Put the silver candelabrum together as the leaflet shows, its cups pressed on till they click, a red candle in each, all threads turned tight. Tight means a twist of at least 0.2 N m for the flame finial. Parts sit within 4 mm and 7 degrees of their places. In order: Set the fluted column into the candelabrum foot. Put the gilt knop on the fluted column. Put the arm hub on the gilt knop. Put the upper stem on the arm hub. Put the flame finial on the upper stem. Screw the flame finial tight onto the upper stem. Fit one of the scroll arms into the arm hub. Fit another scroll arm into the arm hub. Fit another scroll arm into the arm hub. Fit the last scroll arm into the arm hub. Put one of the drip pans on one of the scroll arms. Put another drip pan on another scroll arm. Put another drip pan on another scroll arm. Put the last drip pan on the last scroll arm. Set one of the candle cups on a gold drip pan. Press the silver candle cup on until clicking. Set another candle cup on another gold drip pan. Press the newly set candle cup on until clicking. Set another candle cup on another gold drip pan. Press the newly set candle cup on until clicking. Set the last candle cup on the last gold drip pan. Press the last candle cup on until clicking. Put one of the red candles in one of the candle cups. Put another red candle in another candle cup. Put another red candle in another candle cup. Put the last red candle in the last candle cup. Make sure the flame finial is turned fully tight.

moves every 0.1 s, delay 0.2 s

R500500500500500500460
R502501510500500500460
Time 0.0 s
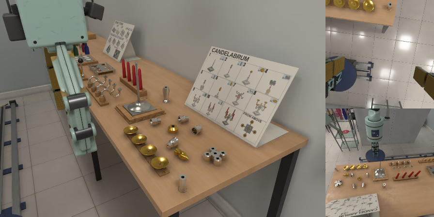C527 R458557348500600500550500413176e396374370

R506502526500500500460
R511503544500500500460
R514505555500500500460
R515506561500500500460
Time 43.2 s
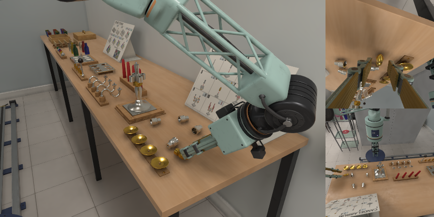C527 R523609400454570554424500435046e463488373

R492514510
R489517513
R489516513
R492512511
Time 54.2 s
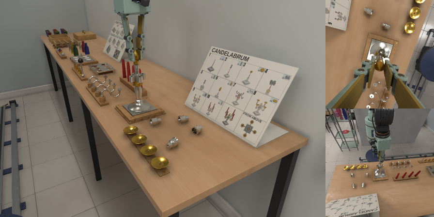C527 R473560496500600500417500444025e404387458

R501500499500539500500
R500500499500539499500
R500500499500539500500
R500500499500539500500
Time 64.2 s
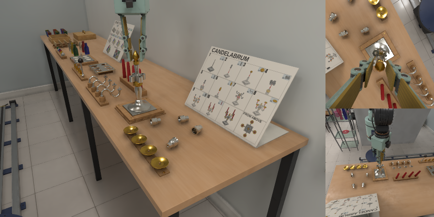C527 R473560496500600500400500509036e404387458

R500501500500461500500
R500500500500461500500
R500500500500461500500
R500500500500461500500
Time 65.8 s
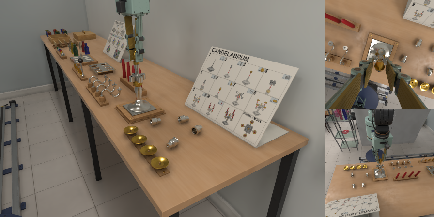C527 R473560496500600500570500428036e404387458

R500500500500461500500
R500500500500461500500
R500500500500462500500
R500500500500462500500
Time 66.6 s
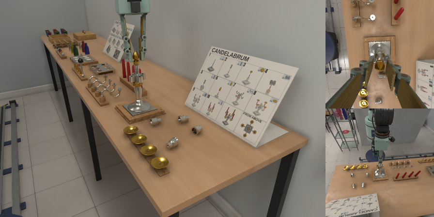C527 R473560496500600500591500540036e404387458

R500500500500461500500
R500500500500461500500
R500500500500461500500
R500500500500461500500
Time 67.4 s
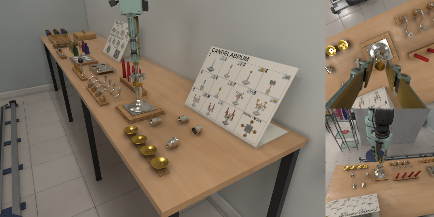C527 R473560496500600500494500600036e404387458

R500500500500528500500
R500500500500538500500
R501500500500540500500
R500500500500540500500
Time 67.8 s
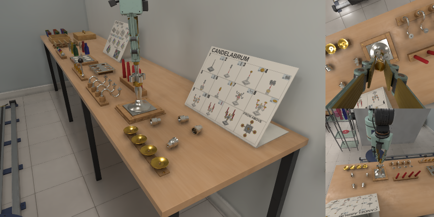C527 R473560496500600500505500600025e404387458

R500500500500539500500
R500500500500539500500
R501500500500539500500
R500500500500539499500
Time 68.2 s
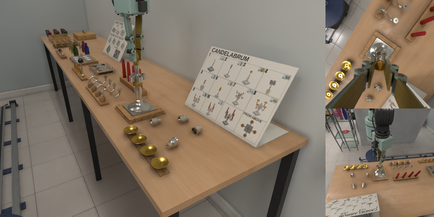C527 R473560496500600500562500579025e404387458

R500500500500539499500
R500500500500538500500
R501500500501539500500
R500500500500539500500
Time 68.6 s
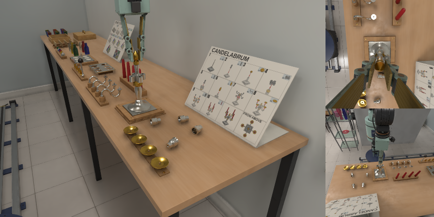C527 R473560496500600499593500536025e404387459

R500500500500539500500
R500500500500539499500
R500500500500539500500
R500500500500539500500
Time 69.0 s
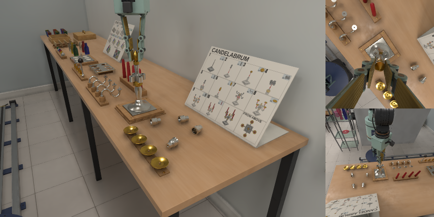C527 R473560496500600500595500469025e404387458

R500500500500539499500
R500500500500539500500
R500500500500539500500
R500500500500538500500
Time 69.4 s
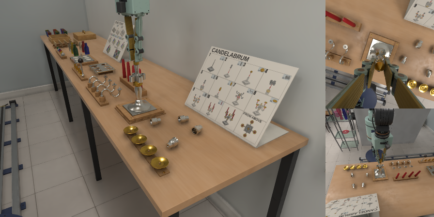C527 R473560496500600500561500420025e404387458

R500500500500539500500
R500500500500539500500
R500500500500539500500
R500500500500539500500
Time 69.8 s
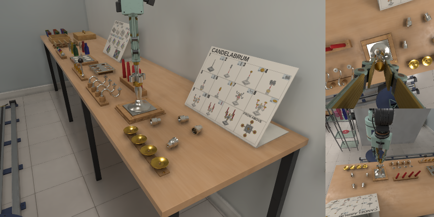C527 R473560496500600500504500400025e404387458

R500500500500539500500
R500500500500539500500
R500500500500539500500
R500500500500538500500
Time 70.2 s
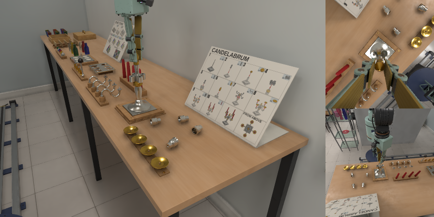C527 R473560496500600500446500416025e404387458

R500500500500538500500
R500500500500539500500
R500500500500539500500
R500500500500539500500
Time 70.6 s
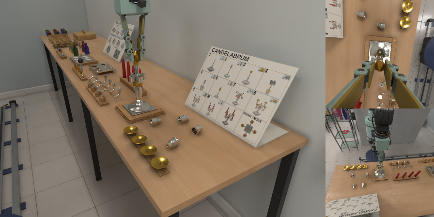C527 R473560496500600500408500461025e404387458

R500500500500539500500
R500500500500539500500
R500500500500539500500
R500500500500538500500
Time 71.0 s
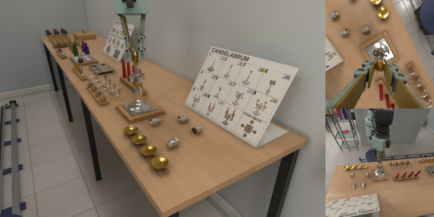C527 R473560496500600500402500521025e404387458

R500500500500537500500
R500500500500530500500
R500500500500515500500
hold
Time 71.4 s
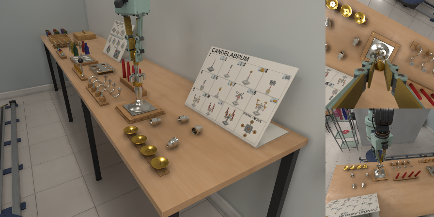C527 R473560496500600500425500566025e404387458

hold
R501500500500484500511
R501500500500468500500
R500500500500461500500
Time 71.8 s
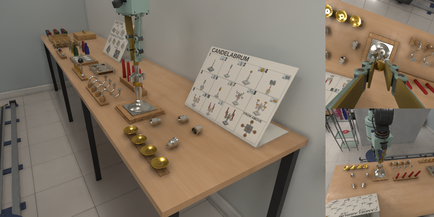C527 R473560496500600500432500574025e404387458

R500500500500460500500
R500500500500461500500
R500500500500461500500
R500500500500461500500
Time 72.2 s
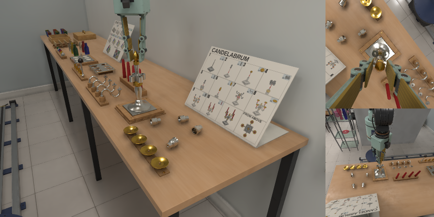C527 R473560496500600500403500523036e404387458

R500500500500461500500
R500500500500461500500
R500500500500461500500
R500500500500462500500
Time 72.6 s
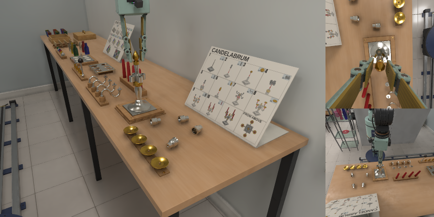C527 R473560496500600500407500463036e404387458

R500500500500462500500
R500500500500461500500
R500500500500461500500
R500500500500461500500
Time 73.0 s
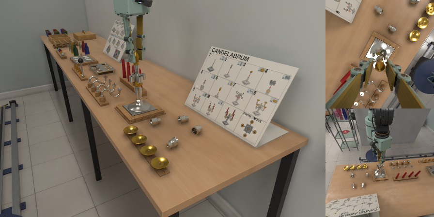C527 R473560496500600500444500417036e404387458

R500500499500461500500
R500500499500462500500
R500500500500461500500
R500500501499461500500
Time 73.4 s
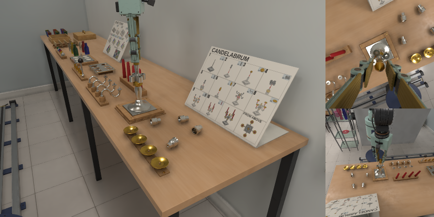C527 R473560496500600500502500400036e404387458

R500500500499462500500
R500501500500462500500
R500500500500461500500
R500500500500461500500
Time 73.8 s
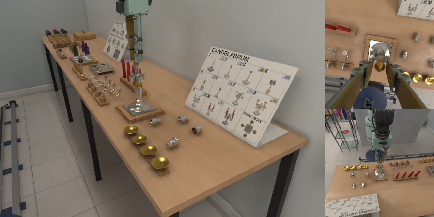C527 R473560496500600500558500419036e404388459

R500500500500461500500
R500500500500461500500
R500500500500461500500
R500500500500461500500
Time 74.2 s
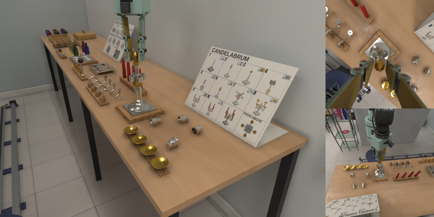C527 R473560496500600500594500467036e404388458

R500500500500461500500
R500500500500462500500
R500500500500462500500
R500500500500461500500
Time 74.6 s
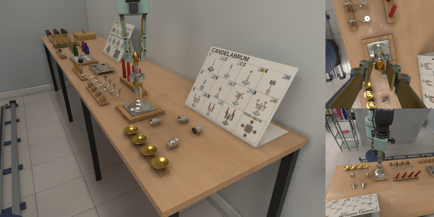C527 R473560496500600500596500526036e404388458

R500500500500461500500
R500500500500461500500
R500500500500461500500
R500500500500461500500
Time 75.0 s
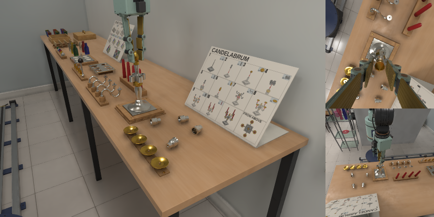C527 R473560496500600500564500577036e404387458

R500500500500461500500
R500500500500462500500
R500500500500463500500
R500500500500472500464
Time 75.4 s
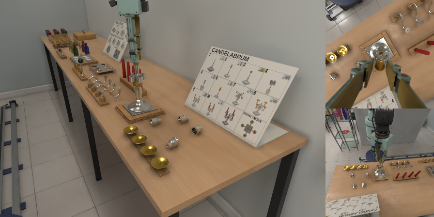C527 R473560496500600500509500600036e404387458

R500500500500501500500
R500500500500528500500
R500500500500538500500
R500500500500539500500
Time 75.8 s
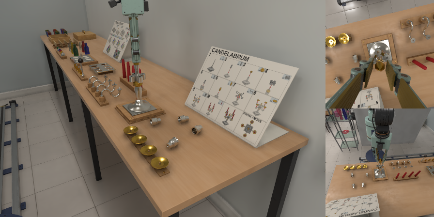C527 R473560496500600500491500600032e404387458

R500500500500539500500
R500500500500539500500
R500500500500539500500
R500500500500539500500
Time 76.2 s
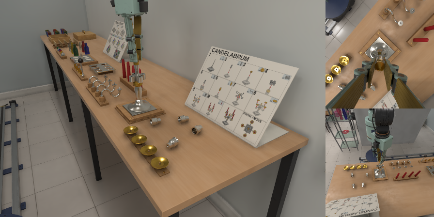C527 R473560496500600500549500587025e404387458

R500500500500539500500
R500500500500539500500
R500500500500538500500
R500500500500538500500
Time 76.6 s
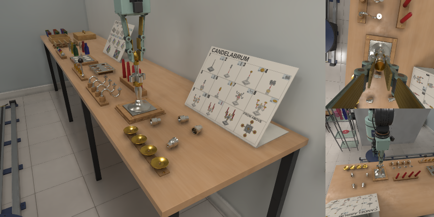C527 R473560496500600500590500543025e404388459

R500500500500539500500
R500500500500539500500
R500500500500539500500
R501500500500539500500
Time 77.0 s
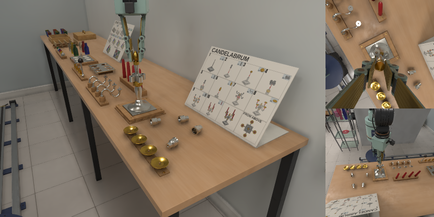C527 R473560496500600500599500484025e404388458

R501500500500539500500
R501500500500539499500
R501500500500539499500
R501500500500539500500
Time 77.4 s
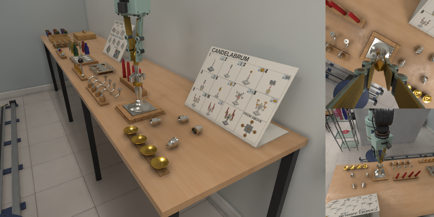C527 R473560496500600500572500431025e404388458

R501500500500539500500
R501500500500539500500
R501500500500539500500
R501500500500539500500
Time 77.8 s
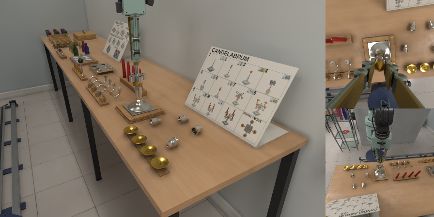C527 R473560496500600500519500402025e404388458

R501500500500539500500
R501500500500539500500
R501500500500538500500
R501500500500538500500
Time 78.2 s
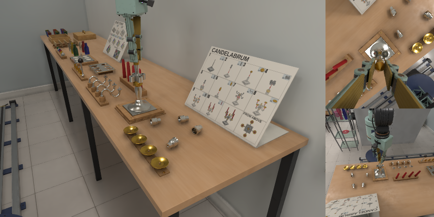C527 R473560496500600500460500408025e404388458

R501500499500539500500
R501500499500539500500
R501500499500539500500
R501500500500539500500
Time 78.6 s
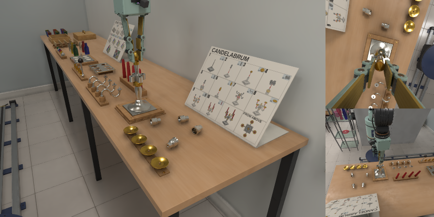C527 R473560496500600500419500441025e404388458

R500500500500539500500
R500500499500539500500
R500500499500539500500
R500500499500539500500
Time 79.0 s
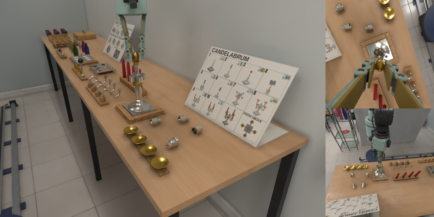C527 R473560496500600500400500505025e404388458

R500500499500538500500
R500500499500537500500
R500500499500530500500
R500500499500515500500
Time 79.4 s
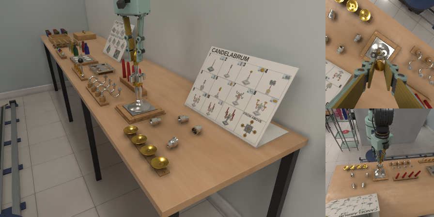C527 R473561496500600500421500561025e404388458

hold
hold
R500500500500486500511
R500500500500472500500
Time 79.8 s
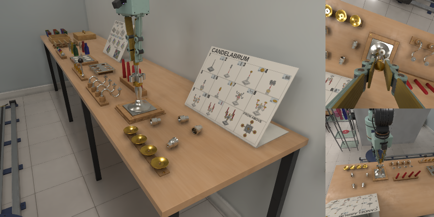C527 R473561496500600500435500576025e404388458

R500500499500465500500
R500500499500461500500
R500500500500459500500
R500500500499460500500
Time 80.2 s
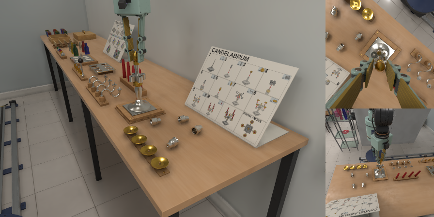C527 R473561496500600500409500542036e404388458

R500500500499460500500
R500500500500460500500
R500500500500460500500
R500500500500460500500
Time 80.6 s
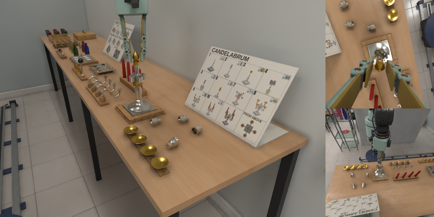C527 R473561496500600500402500481036e404388459

R500500500500460500500
R500500500500460500500
R500500500500461500500
R500500500500461500500
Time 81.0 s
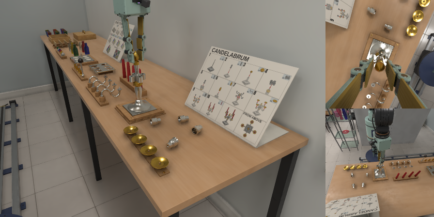C527 R473561496500600500432500427036e404388458

R500500500500460500500
R500500500500460500500
R500500500499460500500
R500500500499460500500
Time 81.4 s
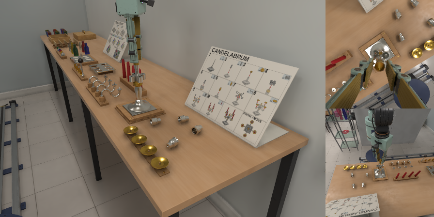C527 R473561496500600500487500401036e404387458

R500500500500460500500
R500500500500460500500
R500500500500461500500
R500500500500460500500
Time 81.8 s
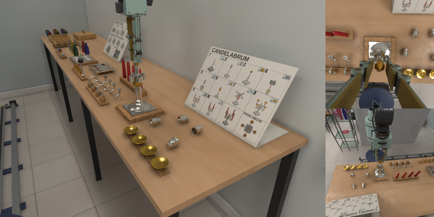C527 R473561496500600500547500412036e404388458

R500500500500460500500
R500500500500460500500
R500500500500460500500
R500500500500460500500
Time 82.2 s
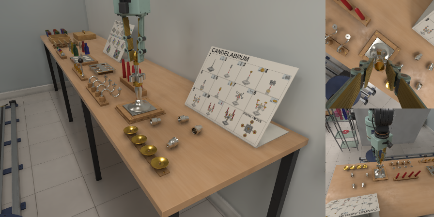C527 R473560496500600500590500456036e404387458

R500500500499460500500
R500500500499460500500
R500500500500461500500
R500500500500461500500
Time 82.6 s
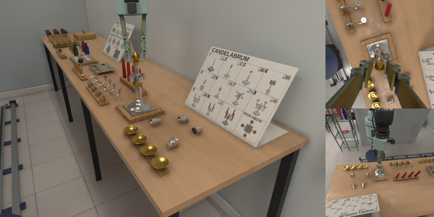C527 R473561496500600500599500517036e404388458

R500500500500464500500
R500500500500472500464
R500500500500497500500
R500500500500522500500
